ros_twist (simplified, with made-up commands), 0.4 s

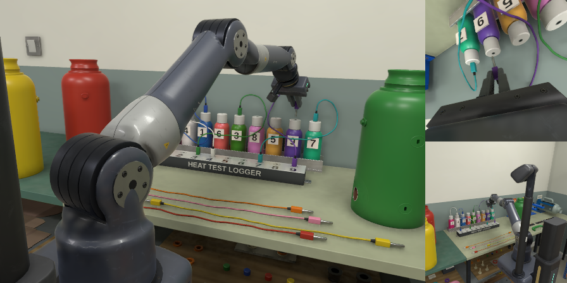R 846 -204 234, 73 -19 -66, 26 97 1, 12. Base. Camera -308 -289 375, 92 31 -25, 32 -95 2

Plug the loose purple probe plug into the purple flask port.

twist: {linear: {x: 0.020, y: 0.003, z: -0.002}, angular: {x: -0.01, y: -0.04, z: 0.02}}
gripper: {position: 0.000}
cmd_vel: {linear: {x: 0.000, y: 0.000}, angular: {z: 0.000}}
